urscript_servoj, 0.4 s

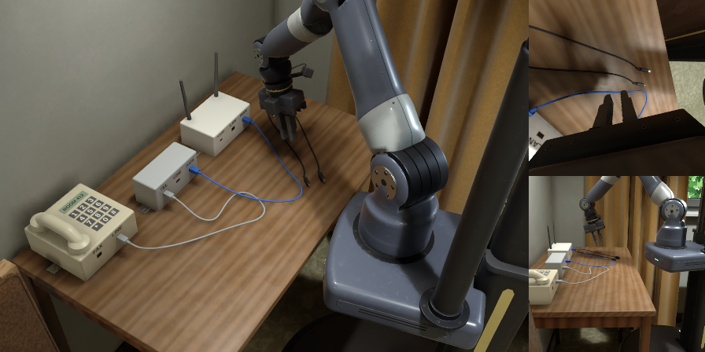R joints 39 48 87 -5 62 -104, 362 -266 872, -27 12 -96, -88 36 30, 17. Torso joints 523. Camera 64 867 1842, 22 -69 -69, -95 -32 2
servoj([0.6813, 0.8342, 1.5242, -0.0847, 1.0748, -1.8094])
rq_move(216)
set_torso([0.523])

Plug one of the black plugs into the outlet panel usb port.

servoj([0.5764, 0.7969, 1.7252, -0.3580, 0.9704, -2.0901])
